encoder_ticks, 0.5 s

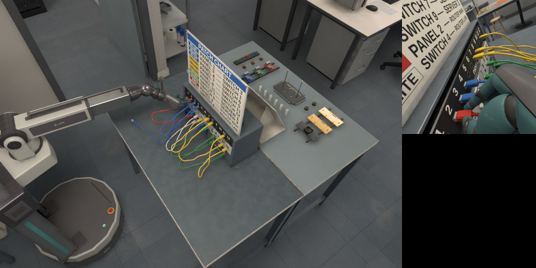R joints 21 87 180 -54 -40 141, 809 -390 210, 87 -23 -44, -30 -95 -11, 0, tips 10 44 119, 16 66 123, 7 32 70, -8 29 64, -17 31 56. Torso joints 704. Base. Camera 30 -1194 1400, 44 40 -80, 67 -74 0
2287,3043,180,1439,1591,3653,0,10,44,119,16,66,123,7,32,70,-8,29,64,-17,31,56,704,0,0,2048

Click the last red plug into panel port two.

2286,3046,190,1453,1588,3646,0,21,79,95,25,16,96,7,32,70,-8,29,63,-17,31,58,704,0,0,2049
